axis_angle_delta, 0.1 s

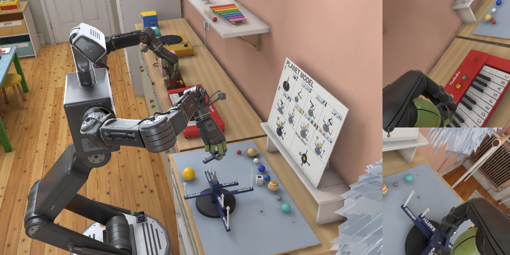R 435 -313 978, 3 2 -100, 28 -96 -1, 23, tips 15 26 124, 23 63 125, 6 64 125, -10 42 56, -22 42 51. L 390 313 1014, 0 0 -100, -91 42 0, 0, tips 15 -43 124, 24 -51 125, 5 -51 125, -10 -41 61, -22 -40 55. Base. Camera 134 -1364 1802, 17 82 -54, 97 -23 -5

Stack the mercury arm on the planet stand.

right position: -2.0 -4.2 -0.5; rotation: 0.02 0.08 -1.00 13.1; gripper: 0.8; thumb: 0.2 1.9 -0.5; index: -0.1 -1.0 -0.3; middle: 0.0 -0.9 -0.3; ring: 0.0 -0.1 0.0; little: 0.0 0.0 0.0
left position: 0.0 0.0 0.0; rotation: 0.32 -0.94 0.13 0.1; gripper: 0.0; thumb: 0.0 -0.3 -0.1; index: 0.0 0.2 0.0; middle: 0.1 0.2 -0.1; ring: 0.0 0.0 0.0; little: 0.1 0.0 -0.1
